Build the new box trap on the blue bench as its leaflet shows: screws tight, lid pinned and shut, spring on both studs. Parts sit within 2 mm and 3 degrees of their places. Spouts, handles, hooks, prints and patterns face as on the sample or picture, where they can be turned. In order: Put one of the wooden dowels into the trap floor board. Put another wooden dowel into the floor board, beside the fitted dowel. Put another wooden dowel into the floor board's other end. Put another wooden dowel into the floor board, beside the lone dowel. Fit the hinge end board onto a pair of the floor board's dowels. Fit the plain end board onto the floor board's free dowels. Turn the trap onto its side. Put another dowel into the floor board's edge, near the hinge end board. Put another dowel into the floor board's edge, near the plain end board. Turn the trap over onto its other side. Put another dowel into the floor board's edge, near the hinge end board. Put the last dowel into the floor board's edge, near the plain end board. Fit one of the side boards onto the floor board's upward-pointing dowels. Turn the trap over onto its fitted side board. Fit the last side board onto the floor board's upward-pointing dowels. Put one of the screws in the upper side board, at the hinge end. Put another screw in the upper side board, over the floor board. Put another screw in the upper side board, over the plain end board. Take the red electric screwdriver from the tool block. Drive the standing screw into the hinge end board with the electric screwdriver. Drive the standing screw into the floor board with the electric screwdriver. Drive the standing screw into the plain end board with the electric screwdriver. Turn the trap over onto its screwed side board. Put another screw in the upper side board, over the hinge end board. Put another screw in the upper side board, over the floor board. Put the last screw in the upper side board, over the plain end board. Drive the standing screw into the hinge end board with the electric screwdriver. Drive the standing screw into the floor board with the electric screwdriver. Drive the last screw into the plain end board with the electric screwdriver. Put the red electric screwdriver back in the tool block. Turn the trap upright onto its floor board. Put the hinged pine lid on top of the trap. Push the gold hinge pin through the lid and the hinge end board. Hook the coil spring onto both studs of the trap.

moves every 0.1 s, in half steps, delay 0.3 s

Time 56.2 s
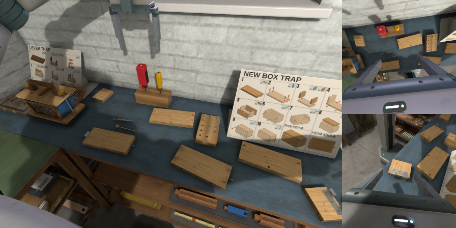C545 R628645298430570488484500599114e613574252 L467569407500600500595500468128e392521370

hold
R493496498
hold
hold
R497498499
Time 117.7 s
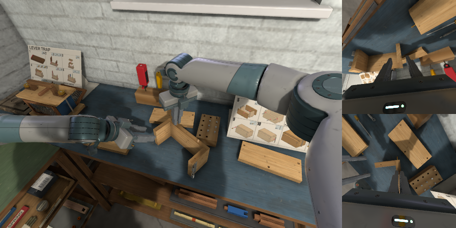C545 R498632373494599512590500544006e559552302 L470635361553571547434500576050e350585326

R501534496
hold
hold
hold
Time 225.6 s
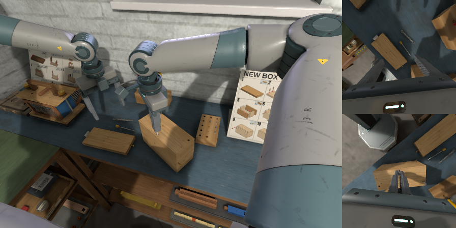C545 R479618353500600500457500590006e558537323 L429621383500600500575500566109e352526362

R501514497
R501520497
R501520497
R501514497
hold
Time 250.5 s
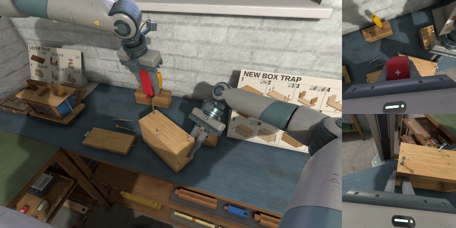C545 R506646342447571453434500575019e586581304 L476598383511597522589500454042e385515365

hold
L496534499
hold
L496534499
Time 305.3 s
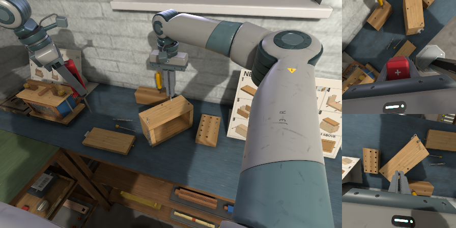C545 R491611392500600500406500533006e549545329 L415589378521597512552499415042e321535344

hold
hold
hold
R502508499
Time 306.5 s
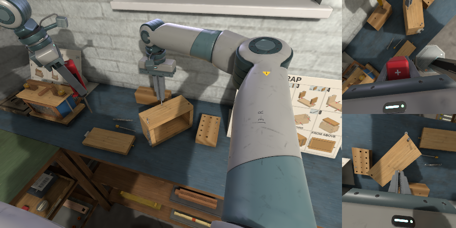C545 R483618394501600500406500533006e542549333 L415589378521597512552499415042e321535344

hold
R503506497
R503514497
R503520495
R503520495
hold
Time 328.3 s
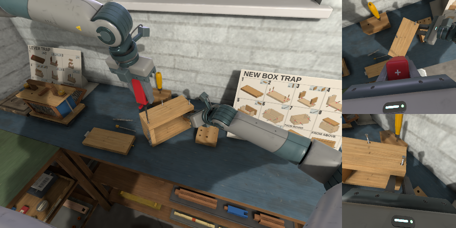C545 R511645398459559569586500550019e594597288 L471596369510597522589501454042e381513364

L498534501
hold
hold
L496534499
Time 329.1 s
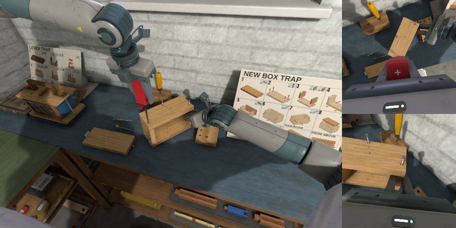C545 R511645398459559569586500550019e594597288 L471597369510597522589501454042e382513364

hold
L497530499
hold
L497530499
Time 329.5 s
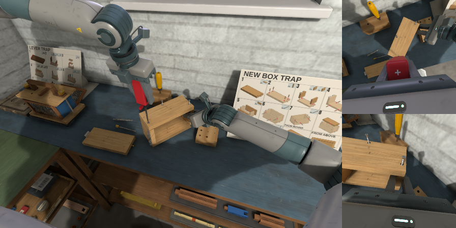C545 R511645398459559569586500550019e594597288 L471597369511597522589501454042e381514364

L497530499
L497532499
L497532499497504499500
hold
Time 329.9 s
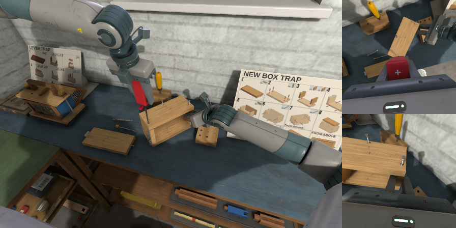C545 R511645398459559569586500550019e594597288 L471598369510597522589501454042e382514364

hold
L497532499
hold
L497532499
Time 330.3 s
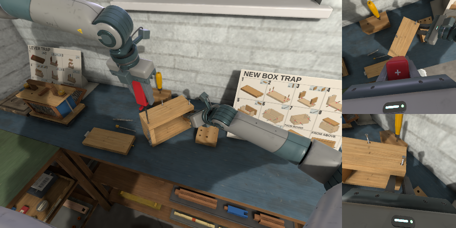C545 R511645398459559569586500550019e594597288 L471598369510597522589501454042e382514364

L497532499
L497532499
L497532499
L497534499
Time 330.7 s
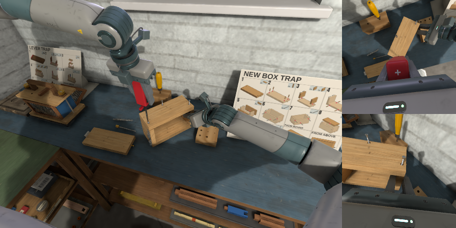C545 R511645398459559569586500550019e594597288 L471598369510597522589501454042e382514364

hold
hold
hold
hold
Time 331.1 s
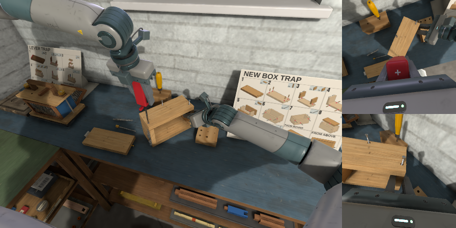C545 R511645398459559569586500550019e594597288 L471598369510597522589501454042e382514364

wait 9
L497518499
L497500499
L497472499
L498444501
L503436509e496476487
L512446523
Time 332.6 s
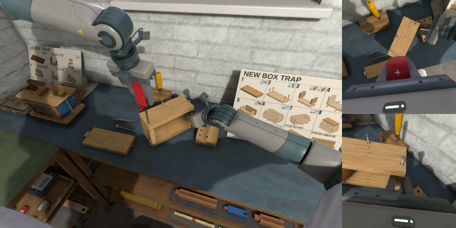C545 R511645398459559569586500550019e594597288 L471598369510597522589501454042e381514364

L529472556
L546488586
L555498608e558530523
L557500612e564530521
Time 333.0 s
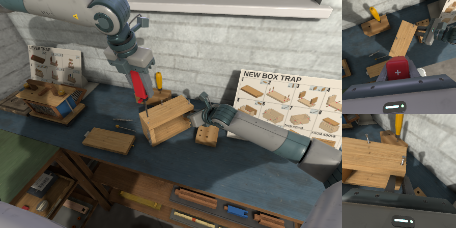C545 R510645398459559569586500551019e594596288 L472590371511597521588500452042e380511363

L548500592e556526517
L534498564e542522513
L518498534e526514508
Le514508504
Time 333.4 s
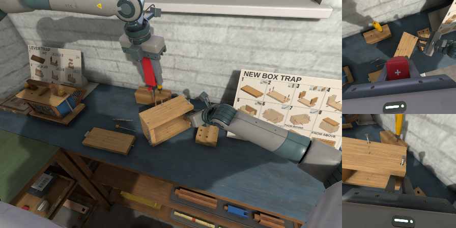C545 R510645398459559569586500551019e594596288 L480589387511597520588500452042e388515366

L499498503
hold
L497498499
hold
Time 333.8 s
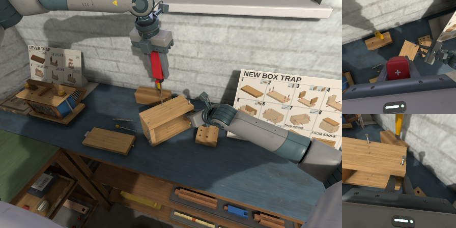C545 R510645398459559569586500551019e594596288 L485589396511597521588500452042e393517367

L497502499
L497510499
L497516499
L497518499
L497516497
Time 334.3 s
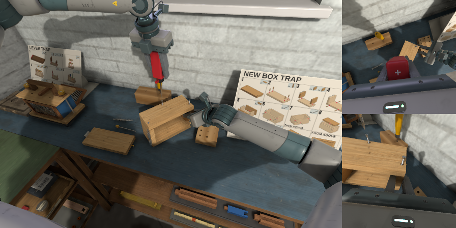C545 R510645398459559569586500551019e594596288 L485590396511597521588500452042e393517367

L497514497
L497510497
hold
L497510499
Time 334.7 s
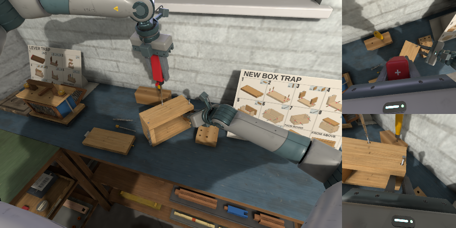C545 R510645398459559569586500551019e594596288 L485592396511597521588500452042e393519368

hold
hold
hold
L497512499
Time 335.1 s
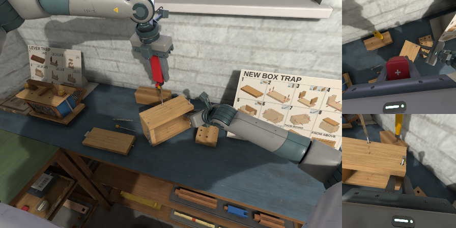C545 R510645398459559569586500551019e594596288 L485593396511597521588500453042e393519368

L499520498
L499526498
L499532498
L497534499498500501500
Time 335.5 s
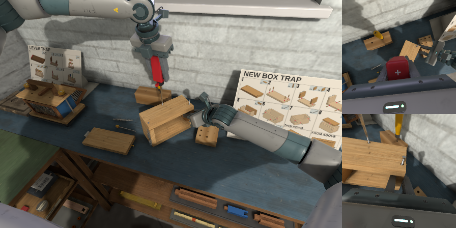C545 R510645398459559569586500551019e594596288 L485593396511597521588500453042e393519368

hold
L498534501
L498534501
L498534501
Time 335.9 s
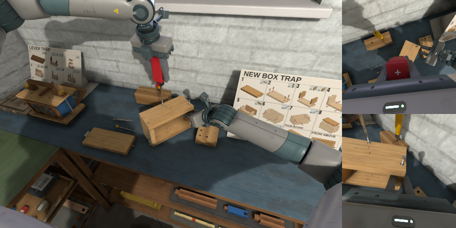C545 R511645398459559569586500551019e594597288 L485593396511597522588501453042e394519368

L498534501
L498534501
L498534501
hold
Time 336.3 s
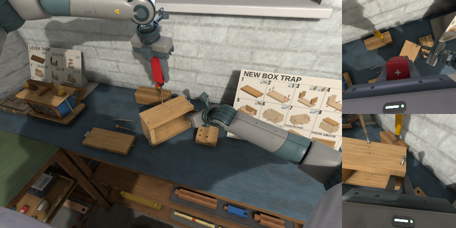C545 R511645398459559570586500551019e594597288 L485594396511597522588501453042e394520368

L498534501
hold
L497534499
hold
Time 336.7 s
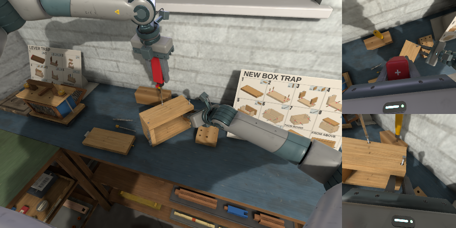C545 R511645398459559570586500551019e594597288 L485594396510597521588501453042e394520368

L497534499
hold
L498534501
hold
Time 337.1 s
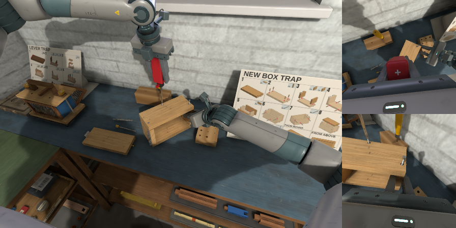C545 R511645398459559570586500551019e594597288 L485594396511597522589501454042e394520368

L498534501
hold
hold
L498534501
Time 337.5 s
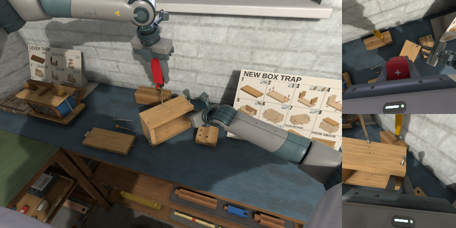C545 R511645398459559570586500551019e594597288 L485595396511597522589501454042e394520368

hold
hold
L498534501
hold
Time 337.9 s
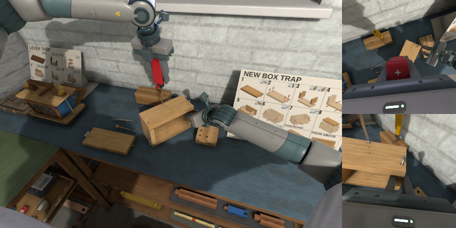C545 R511645398459559570586500551019e594597288 L485595396511597521589501454042e394520368

hold
L497534499
hold
hold
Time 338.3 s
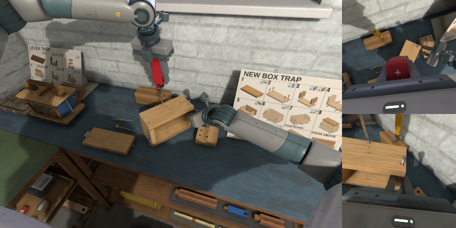C545 R511645398459559570586500551019e594597288 L485595396510597521589501454042e394521368

L498534501
hold
hold
L500534500
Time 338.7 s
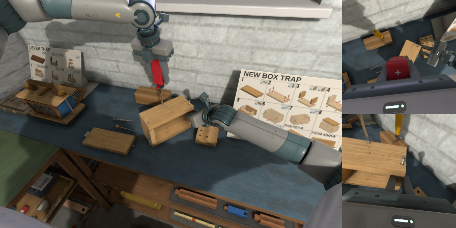C545 R511645398459559570586500551019e594597288 L485596396511597522589501454042e394521369

hold
hold
L497534499
hold
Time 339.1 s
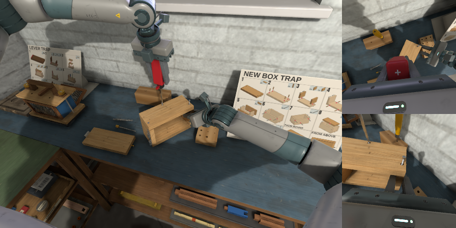C545 R511645398459559570586500551019e594597288 L485596396510597521589501454042e394521369

L497534499
L498534501
hold
L498534501
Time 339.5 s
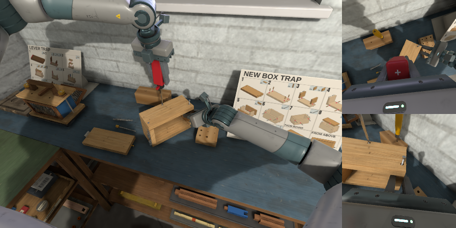C545 R511645398459559570586500551019e594597288 L485596396510597522589501454042e394521369

hold
L498534501
hold
hold
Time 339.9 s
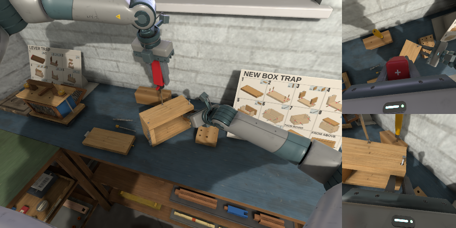C545 R511645398459559570586500550019e594597288 L485597396510597522589501454042e394521369

hold
hold
hold
hold
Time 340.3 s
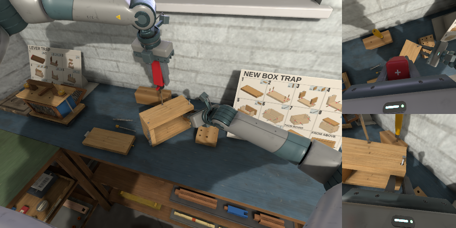C545 R511645398459559570586500550019e594597288 L485597396510597521589501454042e394521369

hold
L497530499
L497532499
hold
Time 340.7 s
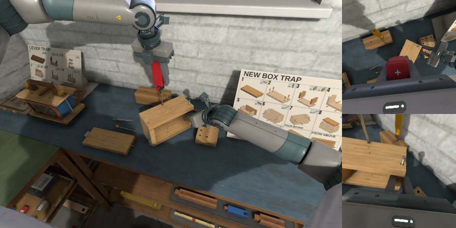C545 R511645398459559570586500550019e594597288 L485597396510597521589501454042e394522369

L498532501
L498532501
hold
L499534498
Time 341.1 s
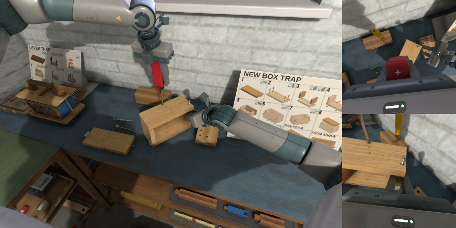C545 R511645398459559570586500550019e594597288 L485598396510597522589501454042e394522369

hold
hold
L498534501
L498534501
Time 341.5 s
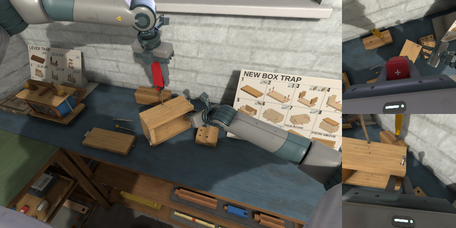C545 R511645398459559570586500550019e594597288 L485598396510597522589501454042e394522369

hold
L498534501
hold
L498534501
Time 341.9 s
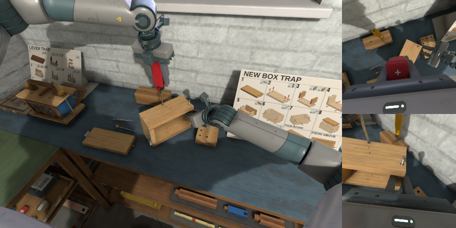C545 R511645398459559570586500550019e594597288 L485598396510597522589501455042e394522369

hold
hold
hold
hold
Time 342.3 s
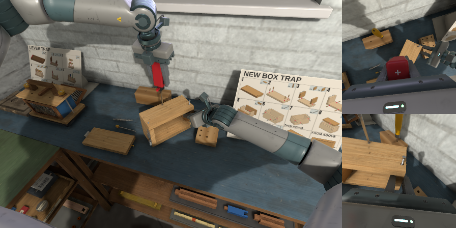C545 R511645398459559570586500550019e594597288 L485598396510597522589501455042e394522369

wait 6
L497520499e499508504
L497502499e498500501
L497472499e498488494
L502444499e499480490
L512434498e513476489
L530446494e533482491
L563470492e568494494
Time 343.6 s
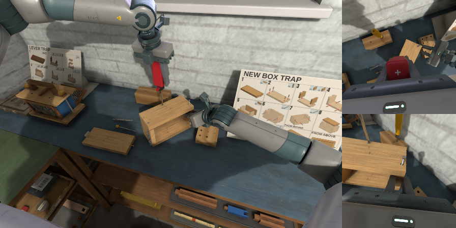C545 R510645398459559569586500551019e594597288 L485597396510597521588501453042e394521369

L597488495e602506495
L621498495e626514491
L625500494e630518486
L603500493e607518485
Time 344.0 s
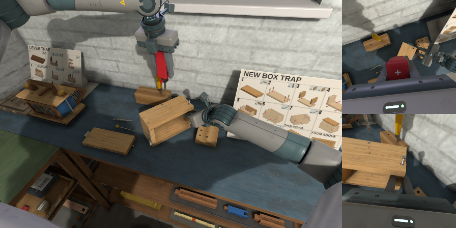C545 R510645398459559569586500551019e594597288 L491589396511597520588500453042e398517367

L572498495
L537498498
L515498499
hold
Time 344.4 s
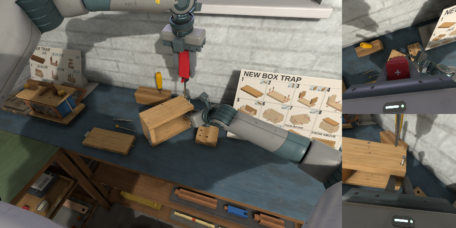C545 R510645398459559570586500551019e594597288 L511589395510597520588501453042e418519365

hold
hold
L497504497
L495510497
L496516499
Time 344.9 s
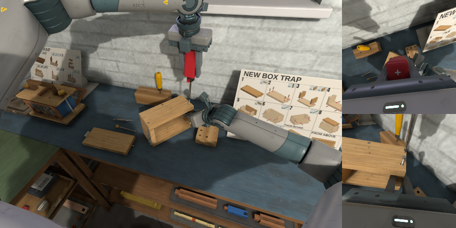C545 R510645398459559569586500551019e594596288 L515589395511597521588500453042e423520364

L496516499
L496516499
L497512497
L497510497
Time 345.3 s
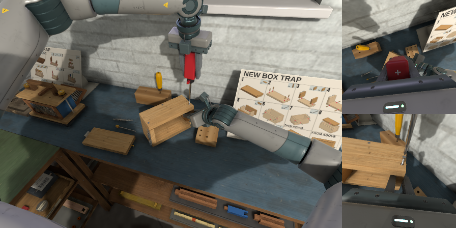C545 R511645398459559569586500551019e594596288 L515591395511597521588500453042e423521364

hold
hold
hold
L497502499
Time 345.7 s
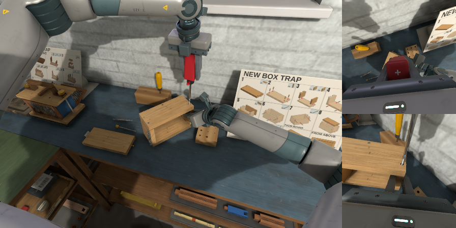C545 R511645398459559569586500551019e594596288 L514592395511597521588500453042e423522365

L496496499
L497492499
L497488499
L495488497
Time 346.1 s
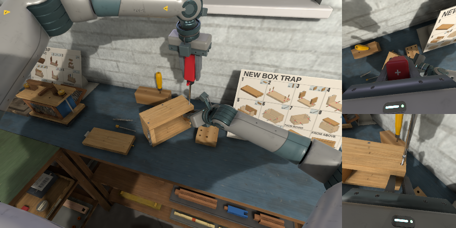C545 R511645398459559569586500551019e594596288 L514593395511597521588500453042e423522365

hold
L495498497
L495504497
L495510497
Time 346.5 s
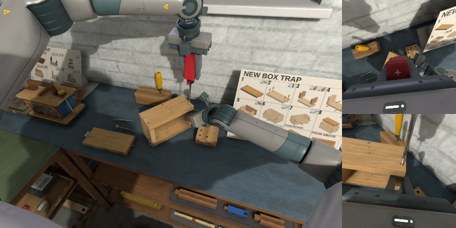C545 R511645398459559569586500551019e594596288 L514592395511597521588500453042e423522364

L495510497
L497510499
hold
L497506499
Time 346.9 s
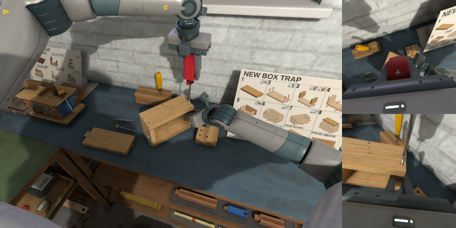C545 R511645398459559569586500551019e594596288 L514593395511597521588500453042e423522365

hold
hold
hold
L497512499
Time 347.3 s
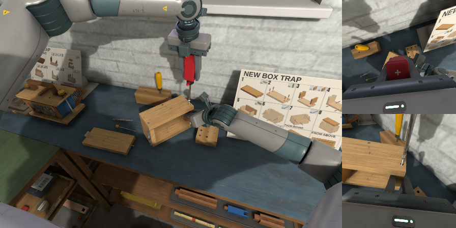C545 R511645398459559569586500551019e594596288 L514593395511597521588500453042e423522365

L497518499
L497526499
L497530499
L497532499
